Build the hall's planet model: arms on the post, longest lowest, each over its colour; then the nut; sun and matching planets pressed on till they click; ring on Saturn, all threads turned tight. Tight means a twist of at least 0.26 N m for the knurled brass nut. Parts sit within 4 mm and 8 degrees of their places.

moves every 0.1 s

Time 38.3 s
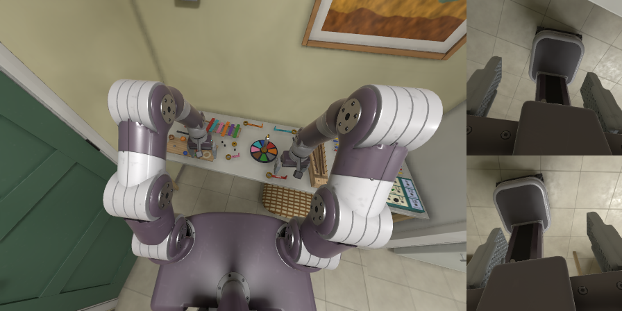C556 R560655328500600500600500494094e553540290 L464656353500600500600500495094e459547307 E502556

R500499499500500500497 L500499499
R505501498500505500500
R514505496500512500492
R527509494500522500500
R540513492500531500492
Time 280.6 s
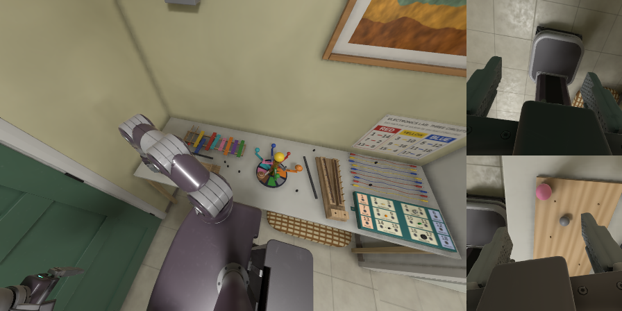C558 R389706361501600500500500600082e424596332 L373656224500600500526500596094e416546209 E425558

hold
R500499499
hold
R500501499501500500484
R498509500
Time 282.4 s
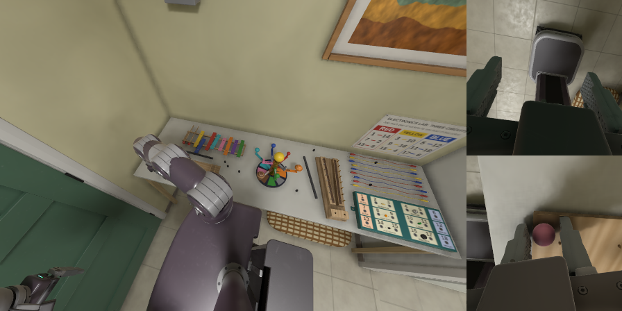C558 R385728362501600501500499600036e422621332 L373656224500600500526500596094e415546209 E425558

R500497499499500500464
hold
hold
hold
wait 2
R501497499
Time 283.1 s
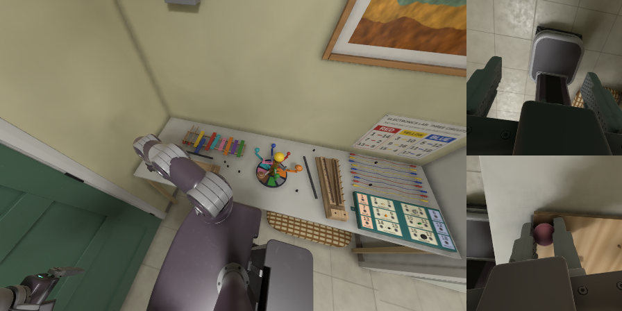C558 R385728362501600500500500600023e422621332 L373656224500600500526500596094e415546209 E425558

R501489499
R502479500
R505469499
R511463499
R527467499
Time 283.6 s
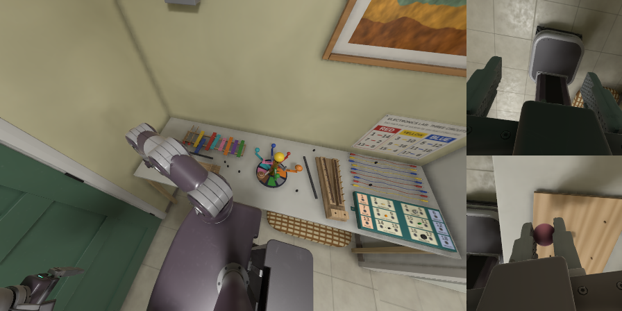C558 R389714362500600500500500600023e423607333 L373656224500600500526500596094e416546209 E425558

R542475499
R554482500
R560485500500499499500
R562486501
R562486503
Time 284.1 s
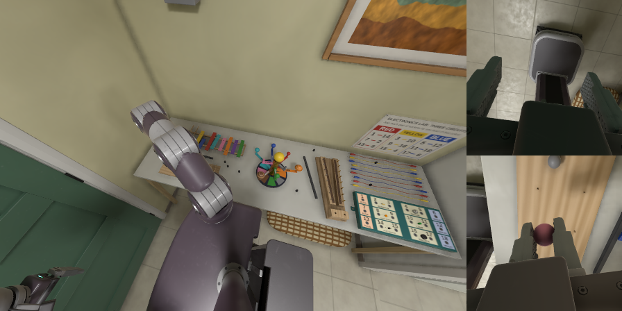C558 R418706362500600500499500600023e436587338 L373656224500600500526500596094e415546209 E425558

R563486505
R563486507
R562487508
R561487510500499499500
R562487510
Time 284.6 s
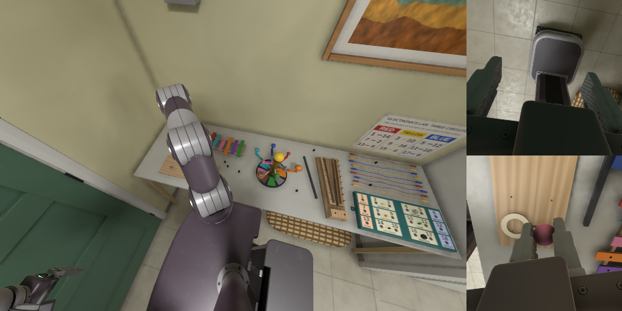C558 R450699366499600500498500600023e457577344 L372656224500600500526500596094e415546209 E425558

R562487511
R563487511
R563487511
R562487511501499499500
R562487510
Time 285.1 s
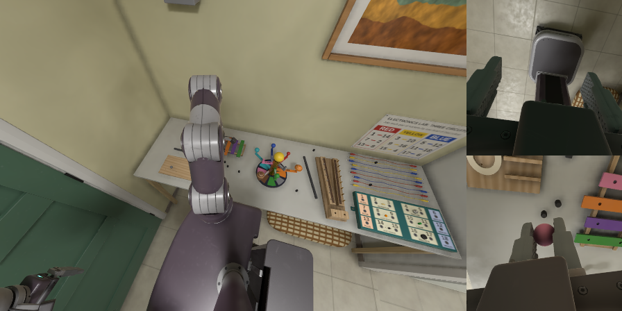C558 R482692372499600500497500600023e480571346 L372656224500600500526500596094e415546209 E425558

R563486507
R563485504
R563485498
R562485491
R560485483500499499500
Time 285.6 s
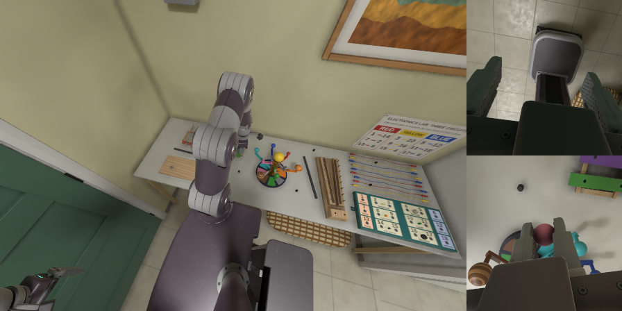C558 R514685371499600501497499600023e501566341 L372655224500600500526500596094e414546209 E425558

R557485478
R552486475
R546488476
R534491481
R523494487499499499500
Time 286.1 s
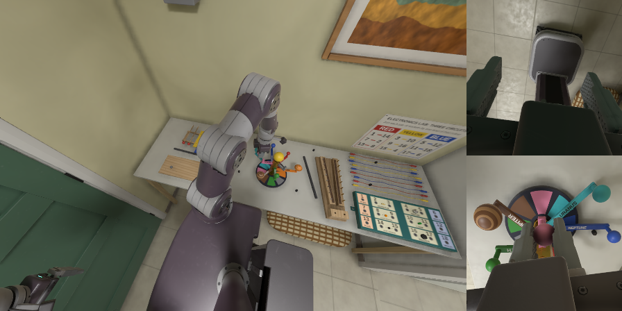C558 R537679360499600501496499600023e515562331 L372655225500600500526500597094e414546209 E425558

R512496494
hold
R500499499
hold
hold
hold
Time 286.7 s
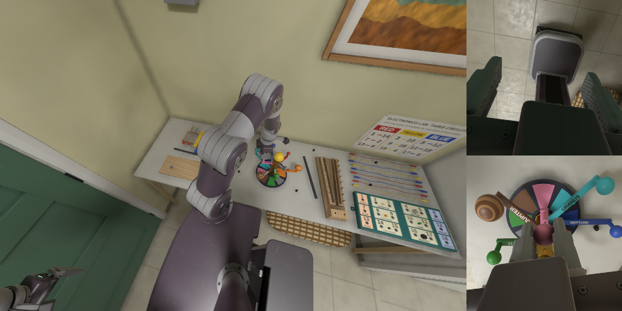C558 R539678359500600500495500600023e517562330 L372655224500600500526500596094e414546209 E425558

R506506499
R511513499500500499500
R510517499
R506517499
R503514499500500500500
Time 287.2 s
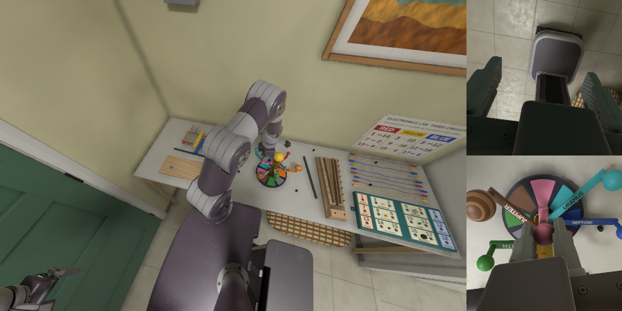C558 R543686359501600500495500600023e520568332 L372655224500600500526500596094e414546209 E425558

R501509499
R499504498
hold
hold
hold
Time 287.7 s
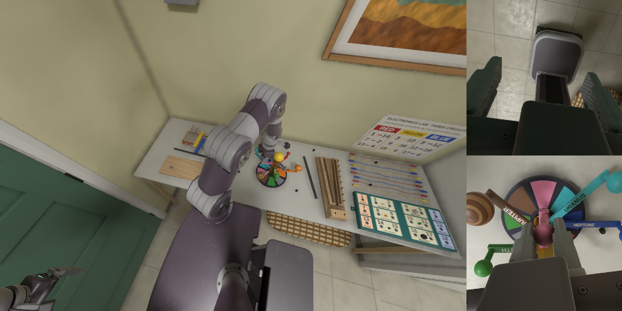C558 R543688359500600500495500600023e521570333 L372655224500600500526500596094e414546209 E425558

R500501499
R500504499
R500506499
R501508500
hold
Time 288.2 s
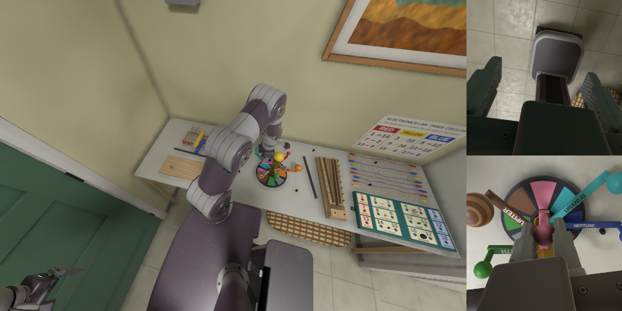C558 R543689360500600500495500600023e522571335 L372656225500600500526500596094e415546210 E425558

hold
hold
R500504500
R500501500500500500513
R500500500
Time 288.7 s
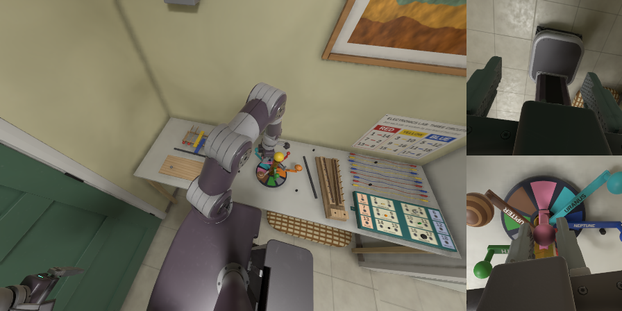C558 R543689359500600500495500600036e521571334 L372655225500600500526500596094e414546209 E425558

hold
hold
R499497498
R500489498
R500480500500500500503
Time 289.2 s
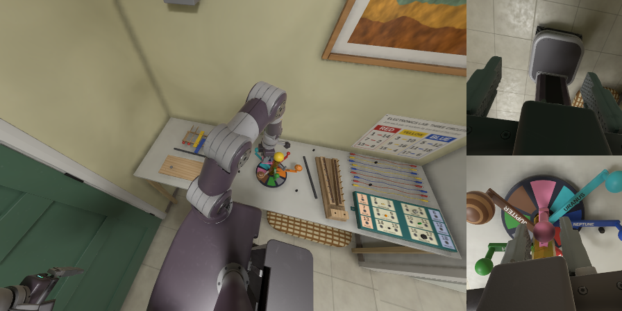C558 R543686359501600500495500600036e521569333 L372655224500600500526500597094e414546209 E425558

R496472502
R489472503500500500511
R479482509
R468496515500500500514
R457506520
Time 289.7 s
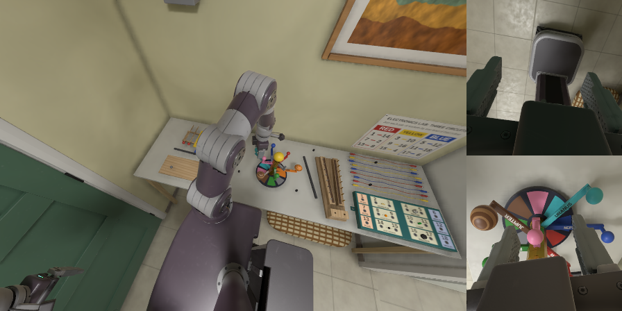C558 R532678365501600500496500600063e513562333 L372655225500600500526500596094e414546209 E425558

R449511523500501501509
R443514519
R441514513500500501504
R439513506
R439512501501501501500
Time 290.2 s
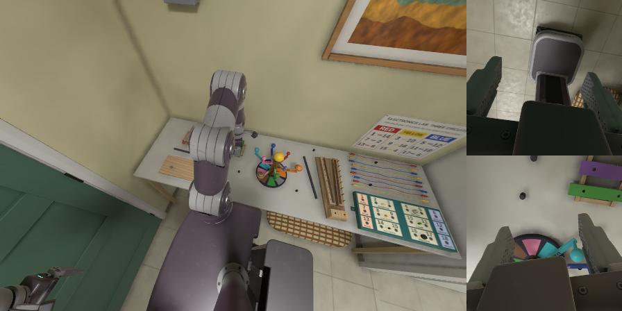C558 R505684373501600499496501600076e496566341 L372655224500600500526500596094e414546209 E425558

R439513496
R439513494
R439512492
R440512491500501501500
R440512491
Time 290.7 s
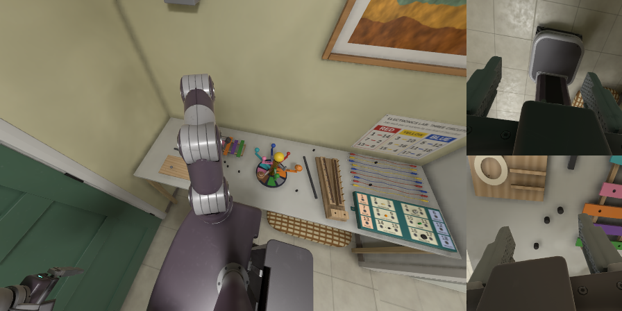C558 R470692370502600500498500600076e475569344 L372656224500600500526500596094e415546209 E425558

R439512491
R439513491
R439513492
R440512494500501502500
R440512496
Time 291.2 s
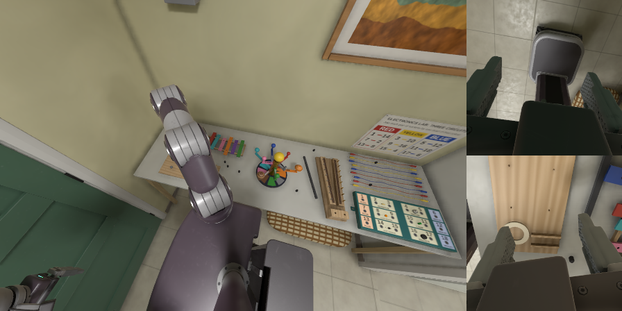C558 R438699368501600500499500600076e453577343 L372656224500600500526500596094e415546209 E425558

R440513498
R440512499
R444511500500501501500
R451510501
R464508501
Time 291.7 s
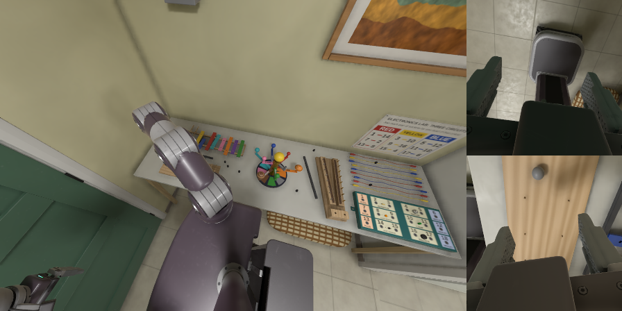C558 R411705368502600500500500600076e435590339 L373656224500600500526500596094e415546209 E425558

R477505500
R489502500
R497499500
R500499499
hold
hold
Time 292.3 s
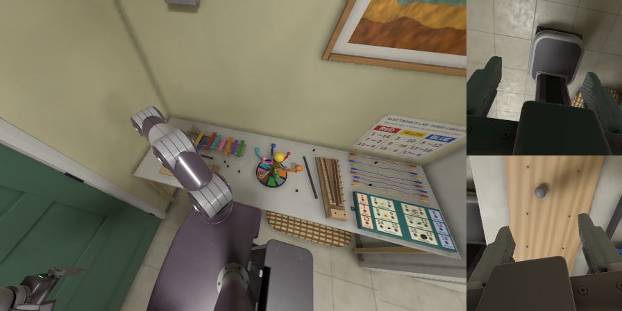C558 R404706369501600500500500600076e432593338 L373656224500600500526500596094e415546209 E425558

hold
R498508499500500500486
R495518498500500500460
R491530498500500500473
R489537498501500501495
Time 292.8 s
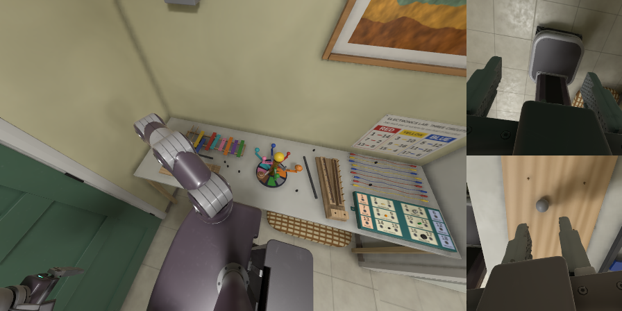C558 R402714369501600499500501600034e430601339 L372656224500600500526500596094e415546209 E425558

R492536499501500501500
R497529499
R500521499
R501514499
R501506499
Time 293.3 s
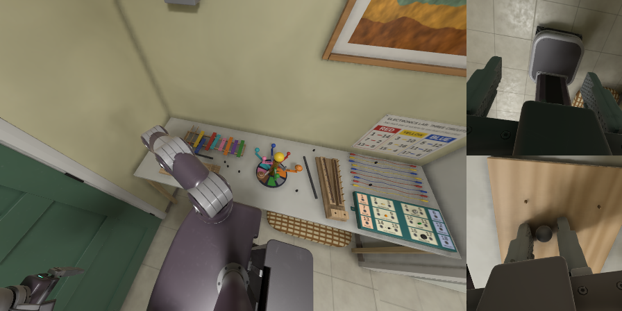C558 R400728369500600500500500600030e429616339 L373656224500600500526500596094e415546209 E425558

hold
hold
hold
R501502499
R500501499500500500470
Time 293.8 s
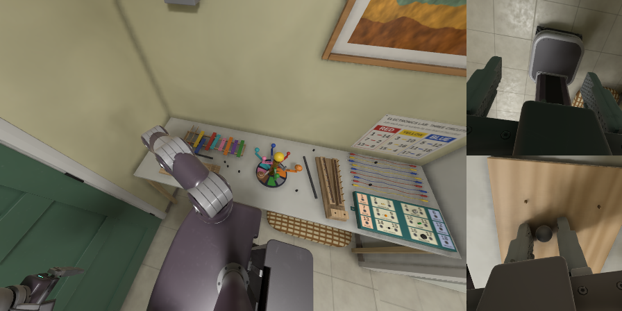C558 R400728369500600500500500600030e429616339 L372656225500600500526500596094e415546209 E425558

hold
R501501499
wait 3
R501499499
R501491499
R501481499
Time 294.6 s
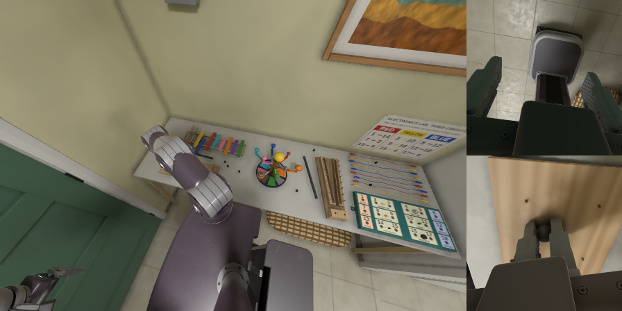C558 R400727369500600500500500600016e429615338 L373656224500600500526500596094e415546209 E425558

R504468499
R511462497500501500500
R525464496500503500500
R540470496500505499500
R551474496500506499500
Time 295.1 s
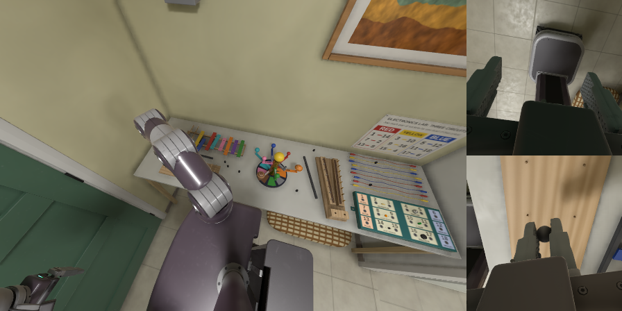C558 R410711368500600501504499600016e434595339 L373656224500600500526500596094e415546209 E425558

R557477496499506499500
R559479497499507499500
R559479499500507499500
R560479501500506499500
R560480503500506499500
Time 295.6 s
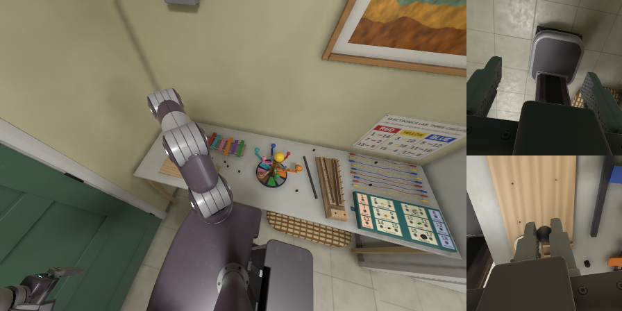C558 R440699366499600501516500599016e452578342 L372656224500600500526500596094e415546209 E425558

R560480504500506499500
R560480505500506499500
R560480506500506499500
R561480506500506499500
R561480505500506499500
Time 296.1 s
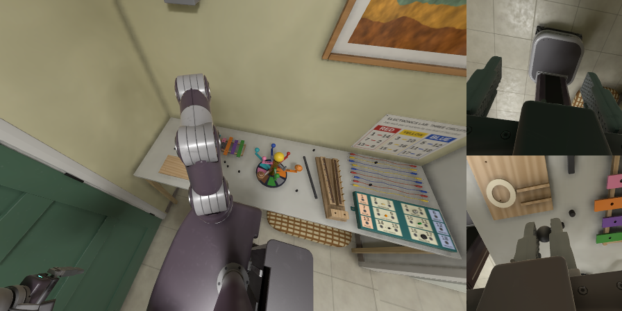C558 R471689369499600501527500596016e475568343 L372656224500600500526500596094e415546209 E425558

R560480503500506499500
R560479498500507499500
R559478492500507499500
R557477483499507498500
R553477476499507498500
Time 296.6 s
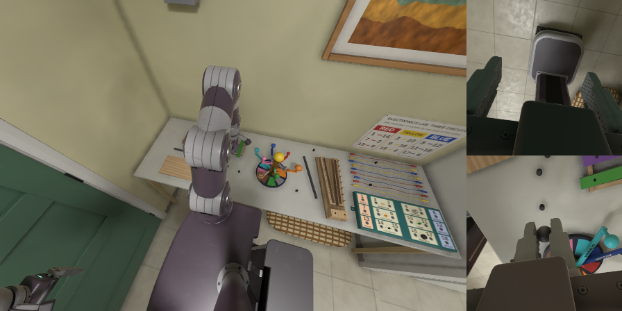C558 R501679366499600501538500592016e494559336 L372655224500600500526500596094e414546209 E425558

R546478472500507499500
R539481472500506499500
R529486477499504499500
R519490485499502499500
R510494492
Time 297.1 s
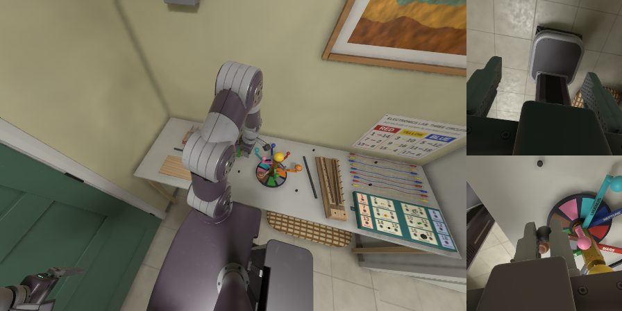C558 R518670355500600501547499589016e503552325 L372655225500600500526500596094e414546209 E425558

R503498497499501500500
hold
hold
B499500500
B492500500
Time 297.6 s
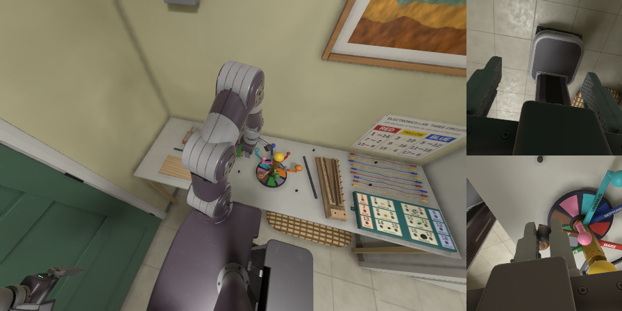C558 R519670354500600500547500588016e503552324 L372655224500600500526500596094e415546209 E425558

B479501501
B465501501
R506499497501500501500 B453501502
R506499497 B444501502
B440501502
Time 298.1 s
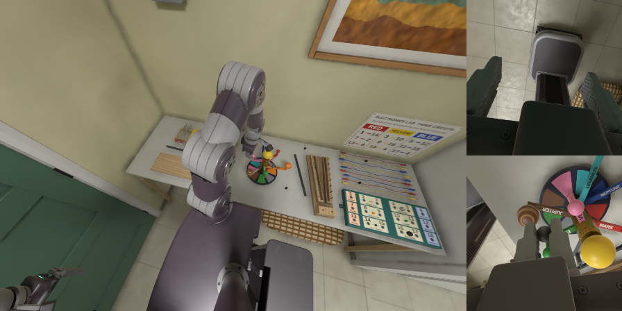C558 R521670354500600500547500588016e508552323 L373656224500600500526500596094e420545208 E425558

B441501502
B446501502
B455501502
B467501501
B482501500
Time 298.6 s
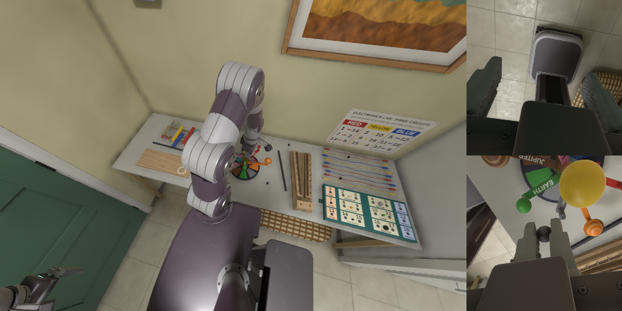C558 R518670354500600500547500588016e501552325 L371655225499600500526500597094e412546210 E425558

hold
hold
hold
hold
hold
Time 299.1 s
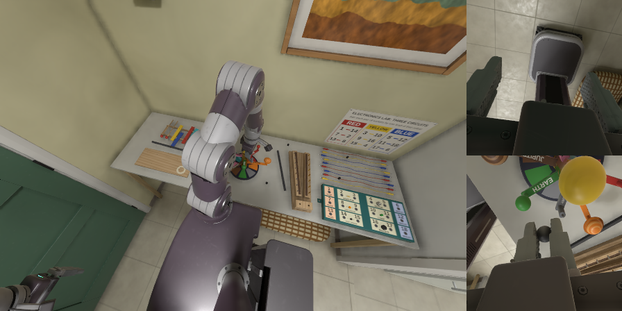C558 R520670354500600500547500588016e505552324 L373656224500600500526500596094e416546209 E425558

hold
hold
hold
hold
R503505502
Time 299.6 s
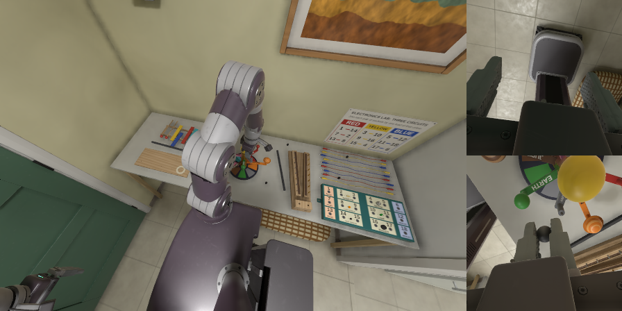C558 R520670354500600500547500588016e504552324 L372655224500600500526500596094e415546209 E425558

R508512505
R513519507
R514523509500500499500
R510521506
R504517502
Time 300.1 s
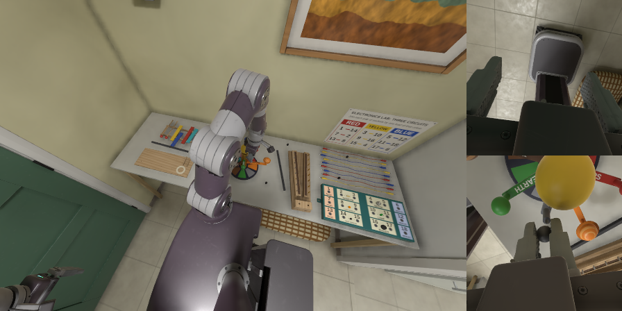C558 R525680358500600499547500588016e509560331 L372655224500600500526500596094e414546209 E425558

R501512500500500500500
R500508499
hold
R500500499
hold
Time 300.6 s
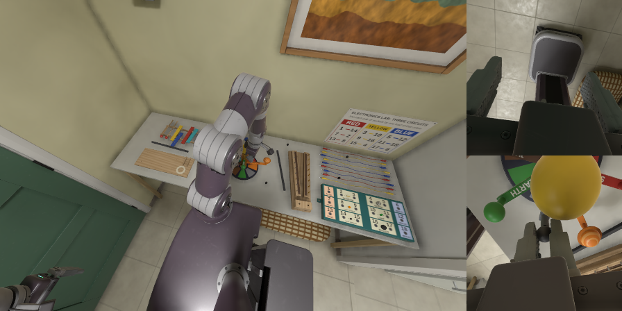C558 R525684358500600499547501588016e510564333 L372655224500600500526500597094e414546209 E425558

hold
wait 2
R500502499
R500505499
R500506499
R500507498
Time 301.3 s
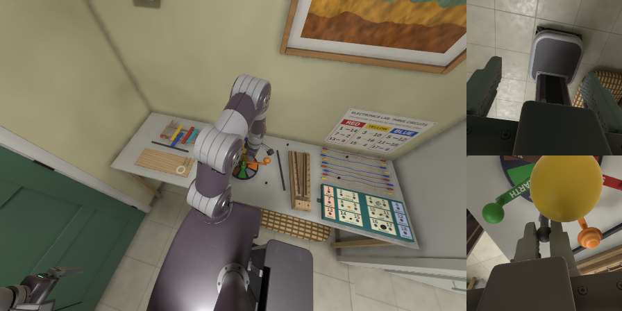C558 R525685359500600500547500588016e511565334 L372656225500600500526500596094e415546210 E425558

hold
hold
R499508498
hold
R499507499
